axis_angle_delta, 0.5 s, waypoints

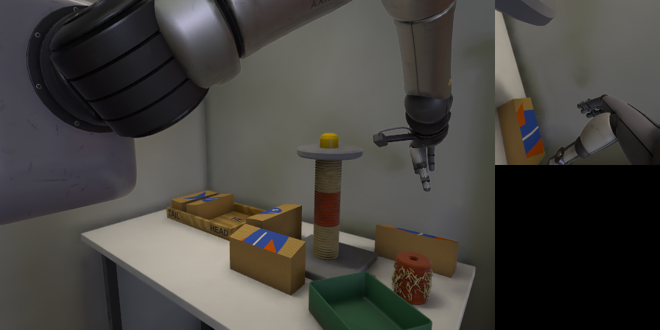R 655 -263 945, 22 -13 -97, 92 35 17, 81, tips 13 -11 103, 18 89 104, 3 89 106, -11 89 102. Base. Camera -70 -408 1090, 74 65 -17, 66 -75 -1

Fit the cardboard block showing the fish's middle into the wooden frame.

position: 2.2 0.9 -9.1; rotation: 0.22 -0.06 -0.97 21.1; thumb: 0.0 0.0 0.1; index: 0.0 0.0 0.0; middle: 0.0 0.0 0.0; ring: 0.0 0.0 0.0
